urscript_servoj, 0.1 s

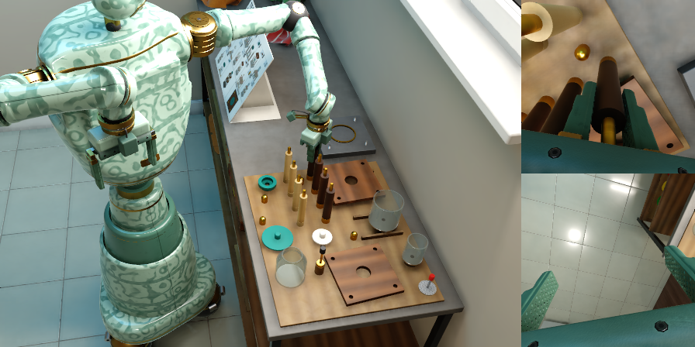R joints 133 37 -102 96 -101 122 -164, 430 -181 489, 1 0 -100, 0 100 0, 110. L joints 83 86 -108 108 99 -73 63, 335 468 111, 0 0 -100, -30 95 0, 25. Torso joints 399. Base. Camera 1249 -489 1314, -55 45 -70, 61 79 3
servoj([2.3168, 0.6499, -1.7777, 1.6842, -1.7662, 2.1324, -2.8590]) # right
rq_move(0) # right
servoj([1.4404, 1.4957, -1.8894, 1.8921, 1.7237, -1.2719, 1.1075]) # left
rq_move(196) # left
set_torso([0.399])
set_base([0.000, 0.000, 0.0000])

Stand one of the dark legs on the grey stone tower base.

servoj([1.4509, 1.5071, -1.8789, 1.9035, 1.7386, -1.2948, 1.1101]) # left
rq_move(223) # left
set_base([0.000, 0.000, -0.0002])
